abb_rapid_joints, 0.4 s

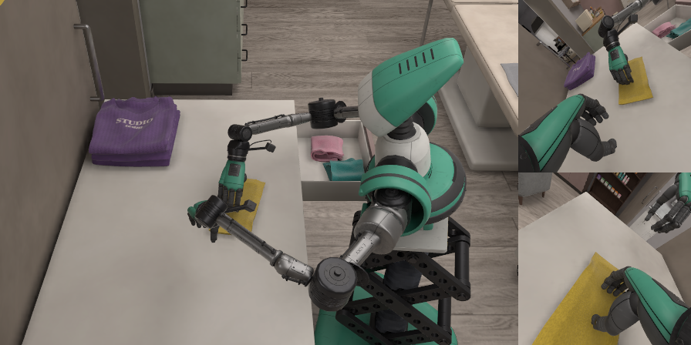R joints 74 19 -62 80 85 -74 -44, 530 48 830, 1 0 -100, -7 100 0, 51, tips 15 14 124, 21 80 126, 4 79 126, -12 80 122, -28 82 109. L joints 94 75 -72 97 114 -69 -41, 530 300 956, 3 -4 -100, -51 86 -4, 40, tips 15 -19 124, 21 -74 125, 4 -75 125, -12 -75 121, -27 -76 110. Torso joints 182. Base. Camera 134 1310 2139, 19 -72 -67, -97 -26 1
T_ROB_R: MoveAbsJ [73.8,19.1,-62.0,79.9,85.2,-73.7,-44.1], vmax, fine, tool0;
T_ROB_R: g_MoveTo 50.6;
T_ROB_R: Set_thumb [15.3,13.9,124.0];
T_ROB_R: Set_index [21.1,79.8,125.6];
T_ROB_R: Set_middle [3.9,79.3,125.5];
T_ROB_R: Set_ring [-12.1,79.7,121.8];
T_ROB_R: Set_little [-27.9,81.6,109.3];
T_ROB_L: MoveAbsJ [93.8,74.7,-72.3,96.5,113.6,-68.9,-40.6], vmax, fine, tool0;
T_ROB_L: g_MoveTo 40.1;
T_ROB_L: Set_thumb [15.4,-19.3,124.0];
T_ROB_L: Set_index [20.9,-74.4,125.4];
T_ROB_L: Set_middle [3.7,-74.5,124.8];
T_ROB_L: Set_ring [-12.3,-75.1,121.3];
T_ROB_L: Set_little [-27.5,-76.4,109.7];
Set_torso [182.5];
Set_base [0.0,0.0,0.0];

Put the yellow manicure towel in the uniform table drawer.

T_ROB_R: MoveAbsJ [73.2,19.0,-62.2,79.6,84.9,-73.1,-44.5], vmax, fine, tool0;
T_ROB_R: g_MoveTo 50.8;
T_ROB_R: Set_index [21.1,80.2,125.6];
T_ROB_R: Set_middle [3.9,79.1,125.5];
T_ROB_R: Set_ring [-12.1,79.9,121.9];
T_ROB_R: Set_little [-27.9,81.8,109.2];
T_ROB_L: g_MoveTo 40.4;
T_ROB_L: Set_thumb [15.3,-19.4,124.0];
T_ROB_L: Set_middle [3.7,-74.5,124.9];
T_ROB_L: Set_little [-27.4,-76.6,109.7];
Set_base [0.1,0.0,0.0];
